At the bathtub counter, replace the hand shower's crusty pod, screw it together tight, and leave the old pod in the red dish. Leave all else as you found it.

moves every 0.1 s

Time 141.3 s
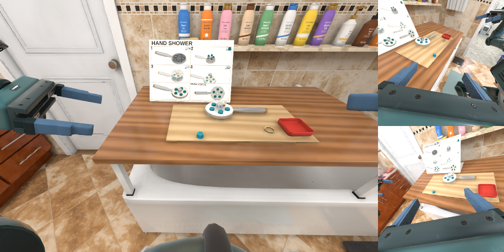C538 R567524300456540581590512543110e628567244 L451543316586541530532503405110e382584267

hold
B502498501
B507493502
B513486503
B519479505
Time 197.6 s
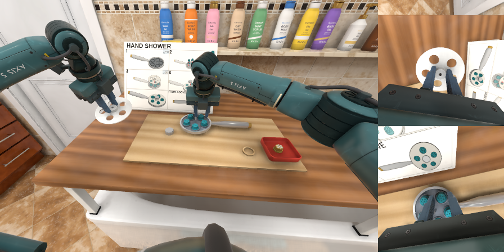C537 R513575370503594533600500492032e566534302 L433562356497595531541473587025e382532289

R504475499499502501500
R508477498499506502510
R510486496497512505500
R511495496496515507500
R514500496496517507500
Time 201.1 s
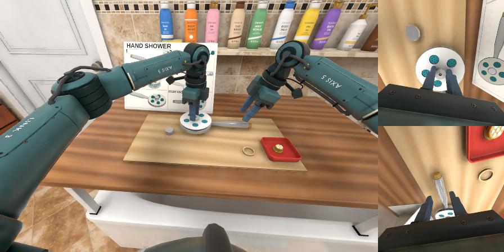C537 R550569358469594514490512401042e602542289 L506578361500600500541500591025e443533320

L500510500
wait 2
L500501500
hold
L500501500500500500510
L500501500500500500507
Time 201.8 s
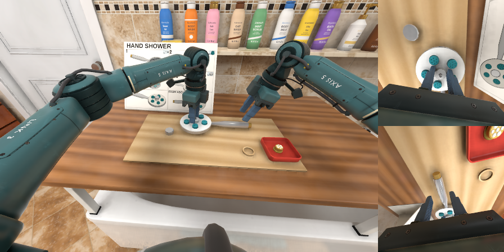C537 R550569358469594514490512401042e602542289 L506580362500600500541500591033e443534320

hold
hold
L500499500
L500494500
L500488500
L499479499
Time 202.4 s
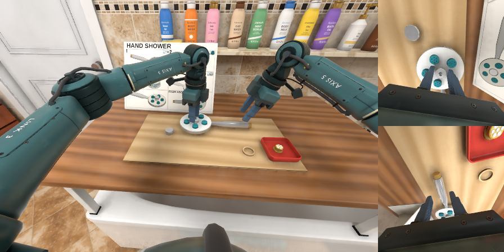C537 R550569358469594514490512401042e602542289 L506578362500600500541500591032e443533320

L495475497500498500520
L485485492499493500500
L476499488499487500500
L470507485500484500500
L468509484500483500500
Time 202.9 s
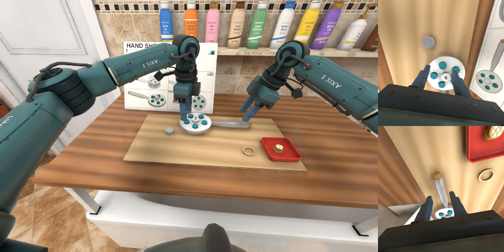C537 R550569358469594514490512401042e602542289 L496572357500600500526500597052e432531319

L468510484500483500500
L470509485499484500500
L478507488499488500500
L486505492499493500500
L493502497500497500500
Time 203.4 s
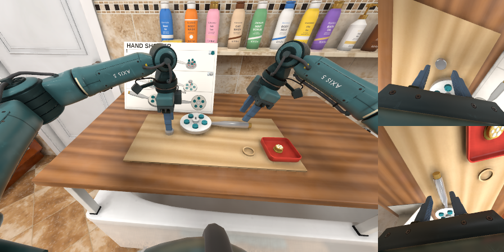C537 R550569358469594514490512401042e602542289 L483577350500600500501500600052e416534315

L498500499500499500500
hold
hold
R498504501
R496509501500501500500 L500501500500500500494
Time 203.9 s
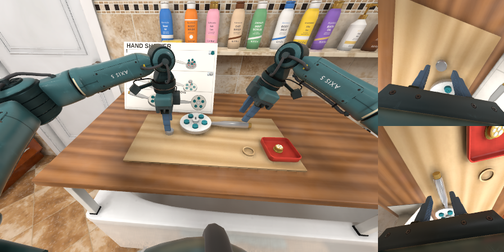C537 R549570358469594514490512401042e602542289 L482577350500600500500500600051e416534315

R494516502 L500505501
R493519503500501500500 L500510501
R493519503 L500515501
R494517502 L500518500e499503500
R495514502 L500516500e499504500
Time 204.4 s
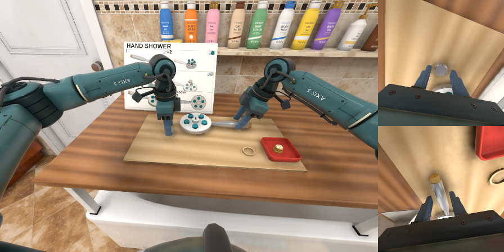C537 R546579359469594514489511401042e600547289 L482584350500600500500500600046e415536315

R496510501 L500511500e499505500
R498506501 L500507500
hold
hold
R500499500500500500460 L500499500500500500460
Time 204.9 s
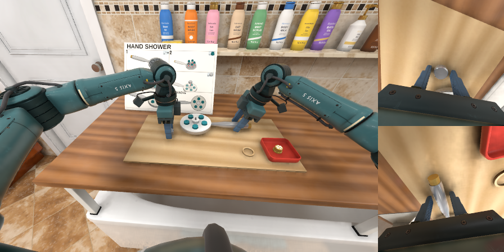C537 R545582360469594515489512401042e600548290 L482586350500600500500500600046e415538315

R500499500500500500460 L500499500500500500460
R500499500500500500460 L500500500500500500460
R500500500500500500467 L500500500500500500465
hold
hold
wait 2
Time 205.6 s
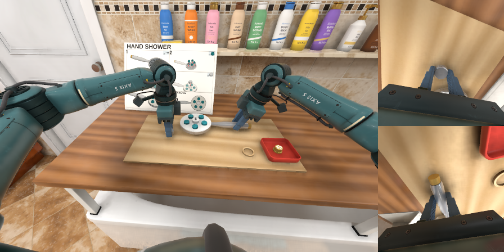C537 R545582360469594514489512401025e600548290 L482586350500600500500500600031e415538315

L500494500
L501485500
L506473502
L513466505
L528475513
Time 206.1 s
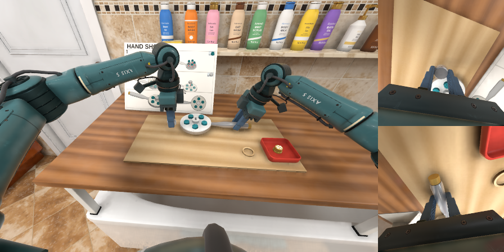C537 R545582360469594514489512401025e600548290 L486574352500600500500500600031e419533316

L541490519
L546498521
L542500519
L528503513
L515505508
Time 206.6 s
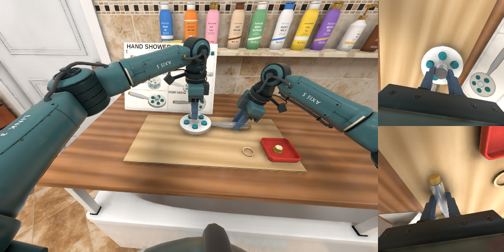C537 R545582360469594514489512401025e599548290 L506574360500600500500500600031e442530320

L506504504
hold
hold
hold
L500503501
L500507501
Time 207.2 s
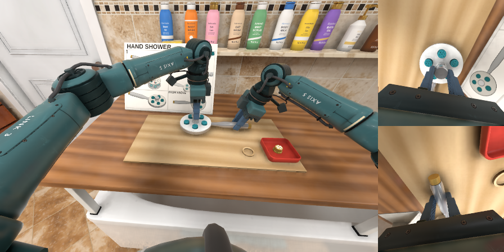C537 R545582360469594514489512401025e600548290 L507575361500600500500500600031e444531320

L500508501
L500507501
L500504500
hold
hold
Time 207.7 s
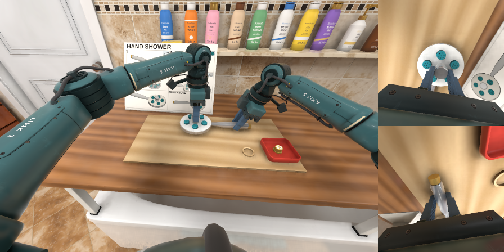C537 R545582360469594514489512401025e600548290 L507578361500600500500500600031e444532320

L500500500500522500500
L500500500500544500500
L500500500500552500500
L500500500501552500500
L500500500501552501500
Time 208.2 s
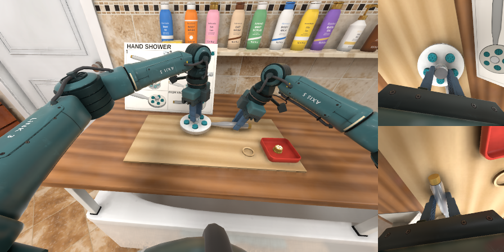C537 R545582360469594514489512401025e600548290 L507578361500600500566500576031e444533320

L500500500501551501500
L500500500500552500500
L500500500500552501500
L500501500501552501500
L501501500500552501500
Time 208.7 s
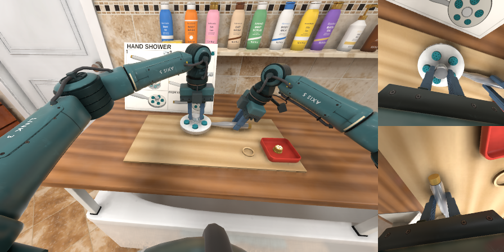C537 R545582360469594514489512401025e600548290 L507578361500600500599500489031e444533320

L501501500500552501500
L501501500500552501500
R500500500 L501501500501552501500
L501501500501553501500
L501501500500553501500
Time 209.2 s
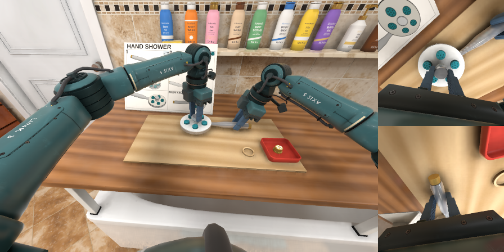C537 R545582360469594515489512401025e600548290 L507578361500600500546500411031e444533320

L501501500500552501500
L501501500501552500500
L501501500501552500500
L501501500501553500500
L501501499501553501500
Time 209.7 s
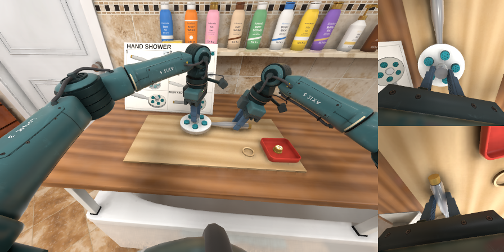C537 R545582360469594515489512401025e600548290 L507578361500600500452500412031e444533320

L501501499500552501500
L501501499500552500500
L501501499500552500500
L501501499500553501500
L500501499500553501500
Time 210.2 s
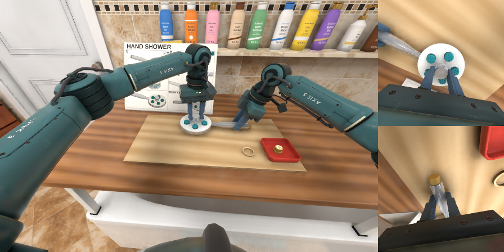C537 R545582360469594514489512401025e600548290 L507578361500600501400500491031e444533320

L500501499500552501500
L500501499500552501500
L500501499500549501500
L500501499500531502500
L500501499500511501500
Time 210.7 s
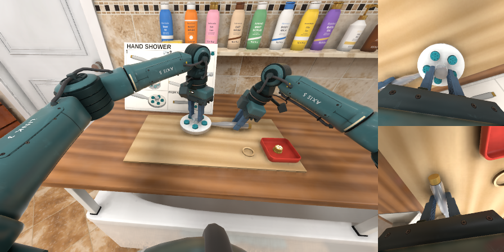C537 R545582360469594514489512401025e600548290 L507578361501600500427501569031e444533320

hold
hold
L500501500500500501510
hold
hold
